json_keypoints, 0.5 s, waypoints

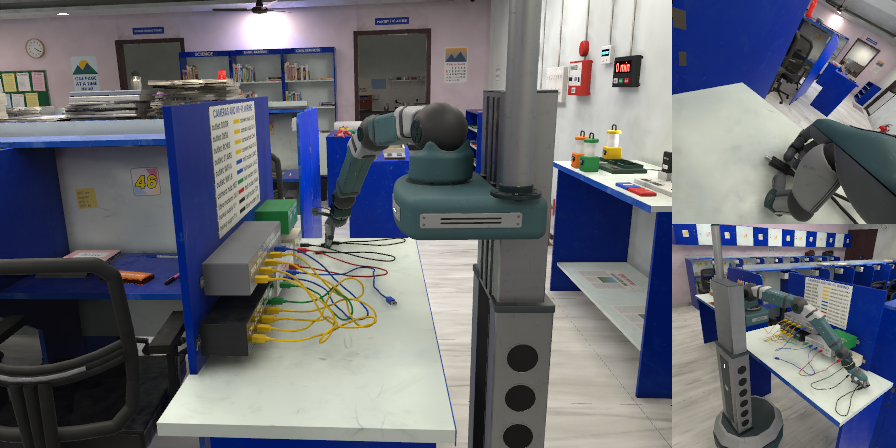R 370 -674 -4, 21 3 -98, 12 -99 0, 13, tips 17 27 106, 17 67 108, 6 43 74. Base. Camera 189 1177 546, 8 -97 -24, -100 -7 -3
{"arm": {"points": [345.2, -677.4, 113.5, 368.1, -657.8, -3.8, 372.1, -690.1, -3.9], "thumb": [17.4, 27.5, 106.2], "index": [17.3, 66.5, 107.8], "middle": [6.1, 43.5, 74.4]}, "base": [0.0, 0.0, 0.000]}

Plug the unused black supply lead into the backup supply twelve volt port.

{"arm": {"points": [345.3, -677.3, 113.5, 368.7, -662.6, -3.9, 371.5, -685.3, -3.9], "thumb": [17.4, 32.5, 106.3], "index": [18.8, 57.2, 108.0], "middle": [6.1, 43.5, 74.6]}, "base": [0.1, 0.0, 0.000]}
